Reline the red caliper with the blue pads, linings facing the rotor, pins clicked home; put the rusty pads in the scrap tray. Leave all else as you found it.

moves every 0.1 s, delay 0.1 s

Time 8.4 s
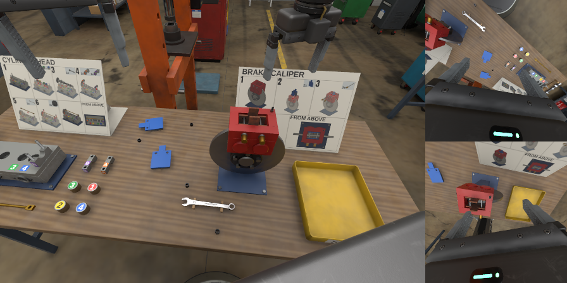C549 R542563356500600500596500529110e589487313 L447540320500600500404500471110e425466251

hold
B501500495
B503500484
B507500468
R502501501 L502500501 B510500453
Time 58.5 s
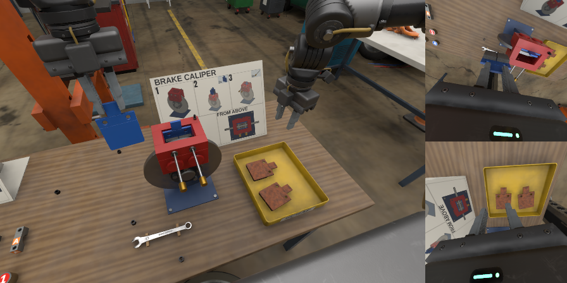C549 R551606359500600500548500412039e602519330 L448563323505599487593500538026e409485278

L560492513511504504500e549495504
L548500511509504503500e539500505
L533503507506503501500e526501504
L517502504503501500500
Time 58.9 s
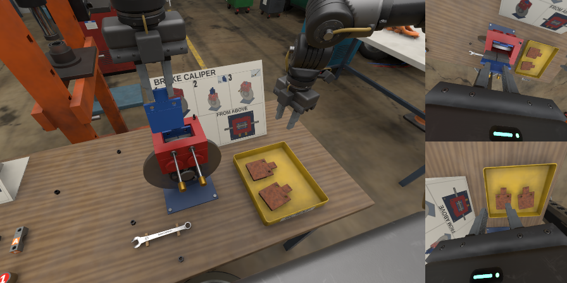C549 R551606359500600500548500412039e601519330 L473558329499600503595500532026e428482279

L505501501502500500500
L500500500501500500500
hold
L500499500
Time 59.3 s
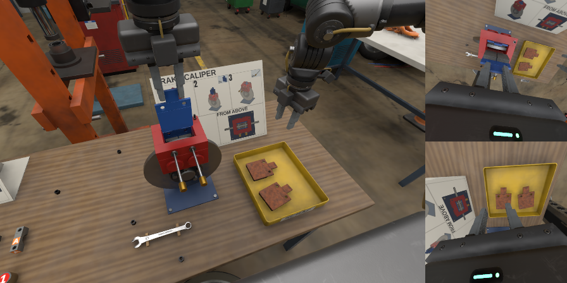C549 R551606360500600500548500412039e602519330 L476559330499600505595500531026e432483279

hold
hold
L499509500
L499519500
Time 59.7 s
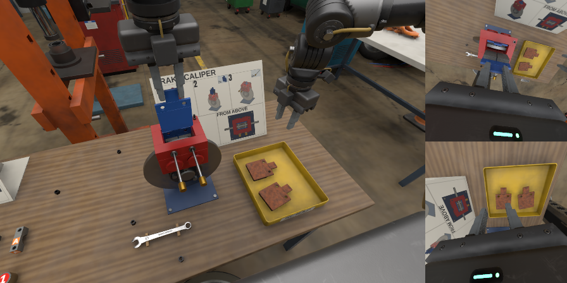C549 R551606359500600500548500412039e602519330 L476559330499600505595500531026e432483279

L500525499
L500523499
L501520497
L501516495
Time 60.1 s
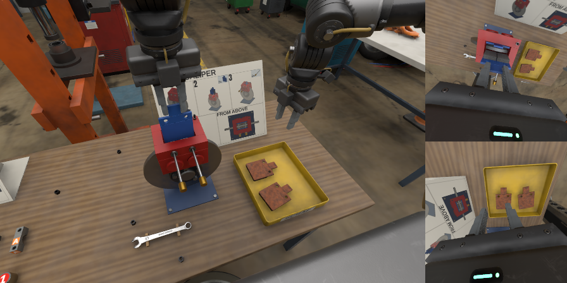C549 R551606359500600500548500412039e602519330 L476568330499600505595500531026e429487284

L501514496
L500515498
L500517500
L500520500
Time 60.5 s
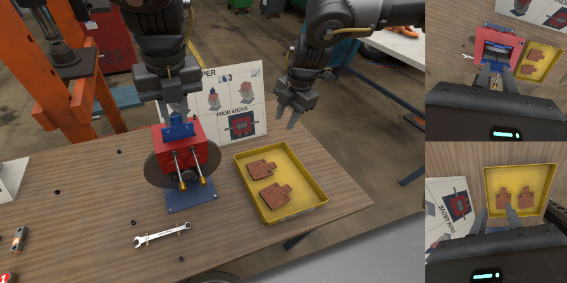C549 R551606360500600500548500412039e602519330 L476576329499600505595500531026e428490287

L500523500
L500522500
L499518500
L499511500
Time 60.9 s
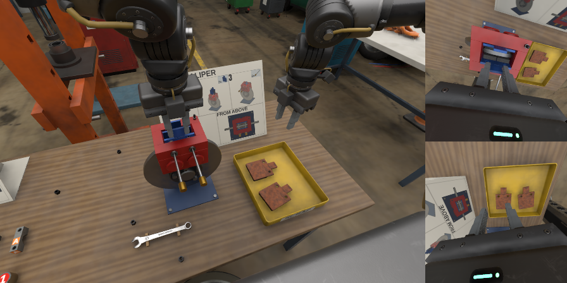C549 R551606359500600500548500412039e602519330 L476585329499600505595500531026e427495291

L500506500
L500503500500500500510
L500502500500500500508
hold
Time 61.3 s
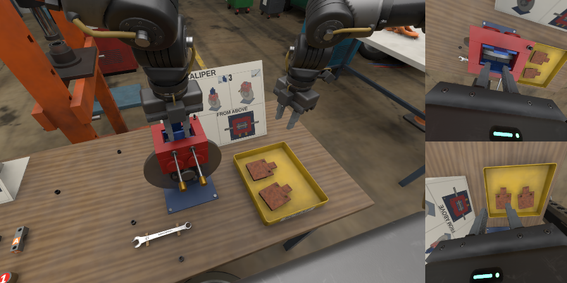C549 R551606360500600500548500412039e602519330 L476587329499600504595500531031e427497293

hold
hold
hold
hold
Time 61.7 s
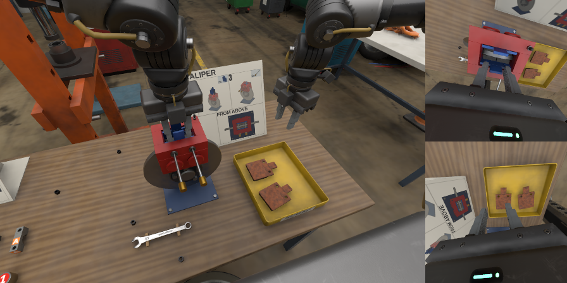C549 R551606359500600500548500412039e602519330 L476588329499600504595500531034e427498293

L500487499
L501475496
L505471483e501480484
L510478467499500500500e500482484
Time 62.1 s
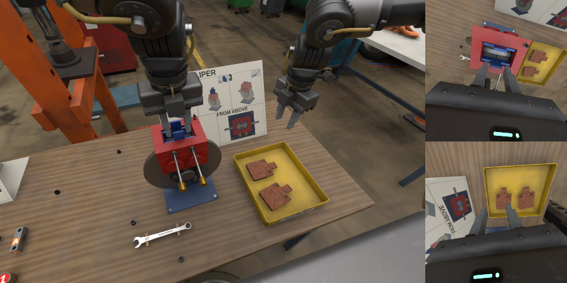C549 R551606359500600500548500412039e602519329 L477581328499600504595500532034e427495291

L516491452498501500500e498488489
L519503443497501500500e499495495
L519511441497500499500e502499500
L517515446
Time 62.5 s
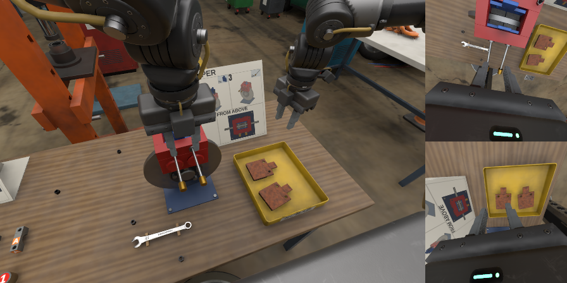C549 R551606360500600500548500412039e602519330 L482578311499600503595500531034e427489286

L513524460498500499500
L507533477
L503536492
L500532500
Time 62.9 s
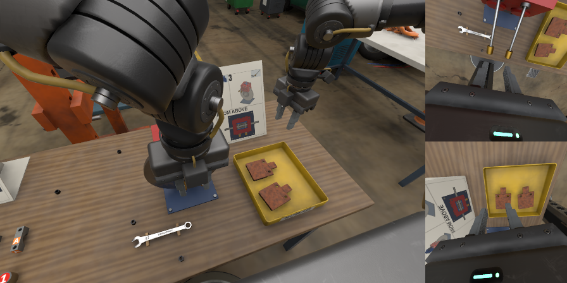C549 R551606360500600500548500412039e602519330 L488589294500600501595500531034e429493290

L498520507
L496507512
L494499515
L493497517
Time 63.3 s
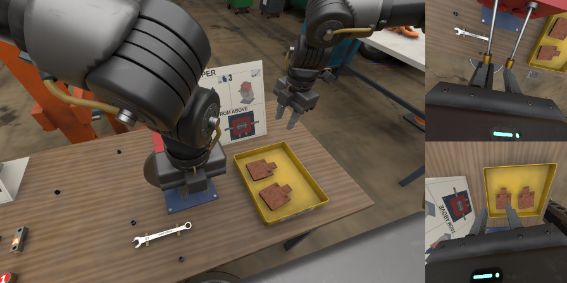C549 R551606360500600500548500412039e602519330 L487596297500600500595500531034e431499294

L492497521
L492499523
L492500523
L492500525e497499499
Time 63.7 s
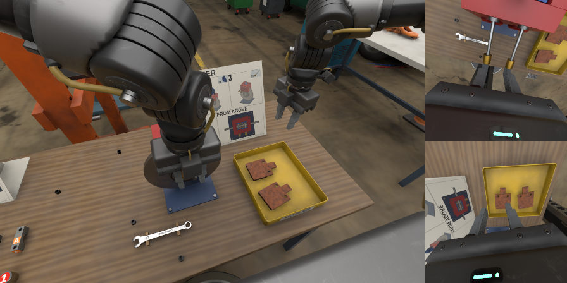C549 R551606360500600501548501412039e602519331 L485595304500600499595500530033e428500295

L490500529
L489501531
L490501527
L492501522
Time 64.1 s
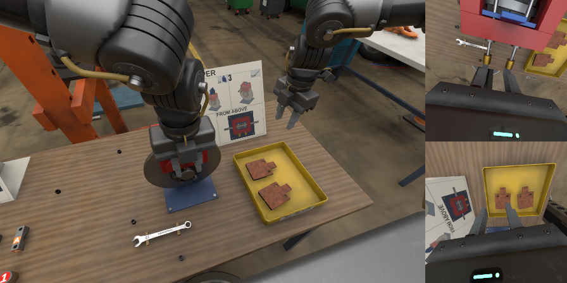C549 R551605360500600501548501412039e602519331 L483595310500600498595500530033e426500296

L494501518
L494501517
L494501516
L495501516
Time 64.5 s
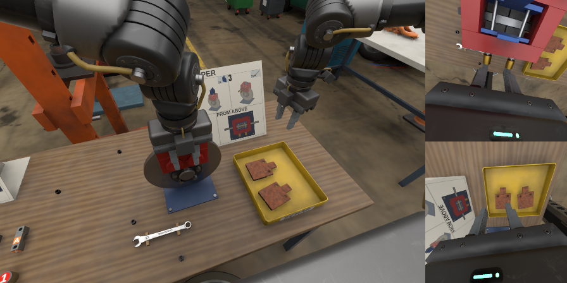C549 R551605360500600501548501412039e602519331 L481595315500600499595500530033e426501296

L496501513
hold
hold
hold
L499500502502500500500
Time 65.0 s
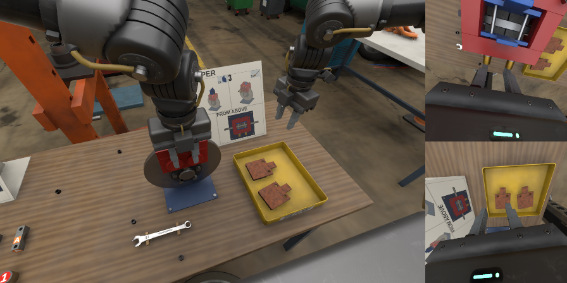C549 R551605360500600501548501412039e602519331 L481595316500600498595500531033e426501297

L502498493501500500500
L505490486
L504479481500501500540
L496467477500500500540
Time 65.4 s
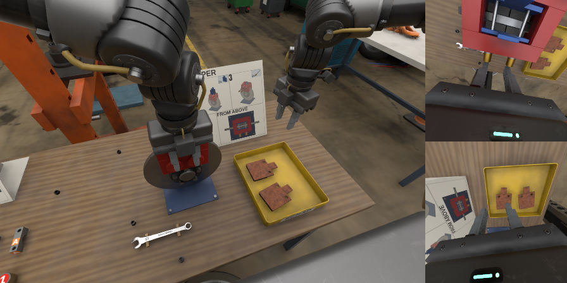C549 R551606359500600500548500412039e602519329 L482594312501600498595500531034e426499294

L484462475500500500540e479473475
L468466470500500500540
L456471465499500500531
L451475462
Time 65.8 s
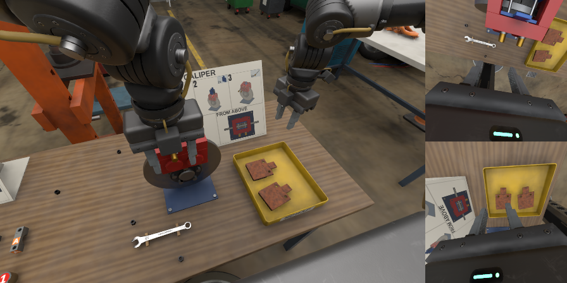C549 R551606360500600500548500412039e602519330 L476580302501600499595500531063e417490285

L453476462
L462481468e460489465
L473486477
L485492487
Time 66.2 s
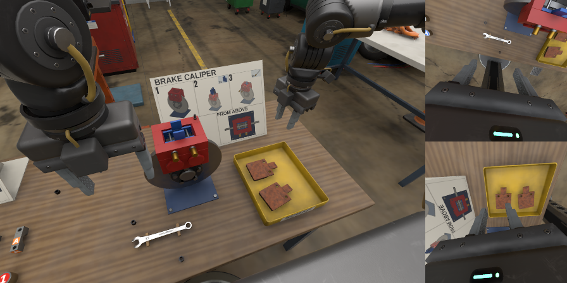C549 R552606360500600500548500412039e602519330 L459570288501600499595499531080e398485272

L494497494
hold
hold
hold
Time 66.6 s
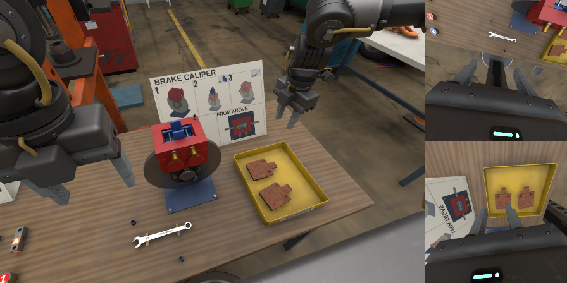C549 R551606359500600500548500412039e602519330 L454568284501600498595500531080e393484267

hold
hold
hold
hold
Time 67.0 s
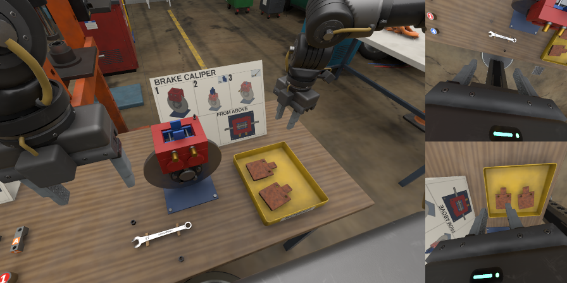C549 R551606360500600500548500412039e602519330 L454568284501600498595500531080e393484267

hold
hold
hold
hold
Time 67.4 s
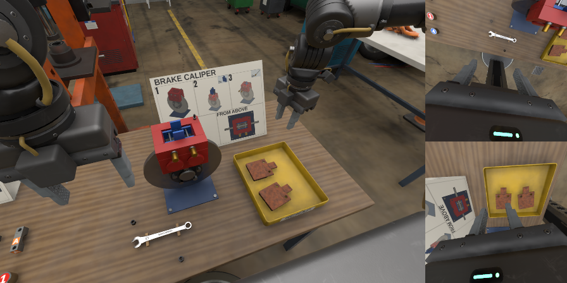C549 R551606360500600500548500412039e602519330 L454568284501600498595500531080e393484267

hold
hold
hold
hold
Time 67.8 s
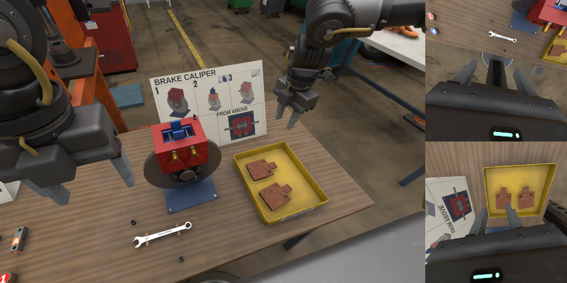C549 R551606360500600500548500412039e602519330 L454568284501600498595500531080e393484267

done
